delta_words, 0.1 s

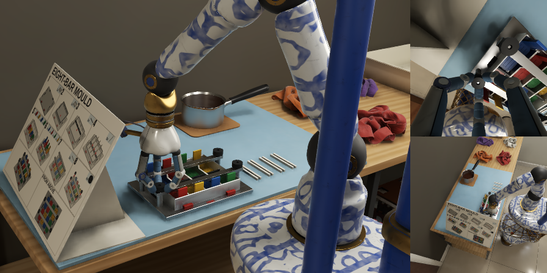R -78 628 1116, 0 100 0, 76 0 65, 19, tips 0 -17 146, 15 7 146, -16 10 146. Base. Camera 701, 2 41 91, 100 -4 0

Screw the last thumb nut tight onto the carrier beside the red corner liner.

R right 2 up 2 near 1 cw 13 close 15t500523488i469489479m527480480 B500500500
